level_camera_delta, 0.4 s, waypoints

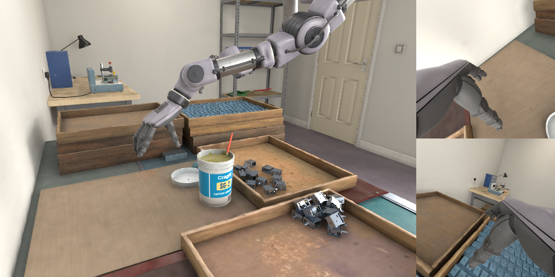R -65 187 1289, -49 87 -3, -55 -28 78, 96, tips 15 -12 123, 26 105 124, 5 106 125, -16 106 122, -40 102 103. L -145 286 755, 0 100 0, 90 0 43, 96, tips 15 12 123, 26 -105 124, 5 -106 125, -16 -106 122, -40 -102 103. Base. Camera 476, 0 33 95, 100 0 0

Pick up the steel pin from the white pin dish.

R500500500500500500489m500456485r504458494l505476507
